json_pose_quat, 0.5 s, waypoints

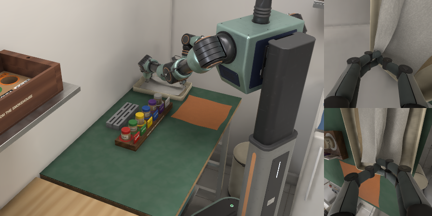R 593 -58 60, -23 37 -90, 48 -76 -44, 0, tips 0 -4 142, 12 6 145, -12 4 145. L 760 51 57, 58 -44 -69, -43 55 -72, 0, tips 0 6 143, 12 -2 145, -12 -5 145. Base. Camera -898 1148 1106, 68 -49 -54, -58 -82 2
{"right": {"position": [0.593, -0.058, 0.060], "rotation": [0.216, -0.936, -0.272, 0.060], "gripper": 0.000, "thumb": [0.000, -0.004, 0.142], "index": [0.012, 0.006, 0.145], "middle": [-0.012, 0.004, 0.145]}, "left": {"position": [0.760, 0.051, 0.057], "rotation": [0.206, -0.335, 0.855, -0.338], "gripper": 0.000, "thumb": [0.000, 0.006, 0.143], "index": [0.012, -0.002, 0.145], "middle": [-0.012, -0.005, 0.145]}, "base": [0.000, 0.000, 0.000]}

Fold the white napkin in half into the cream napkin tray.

{"right": {"position": [0.588, -0.050, 0.051], "rotation": [0.217, -0.936, -0.272, 0.060], "thumb": [0.000, 0.012, 0.133], "index": [0.012, -0.008, 0.138], "middle": [-0.012, -0.008, 0.138]}, "left": {"position": [0.755, 0.058, 0.051], "rotation": [0.200, -0.331, 0.861, -0.329], "thumb": [0.000, -0.009, 0.135], "index": [0.012, 0.010, 0.138], "middle": [-0.012, 0.009, 0.138]}}
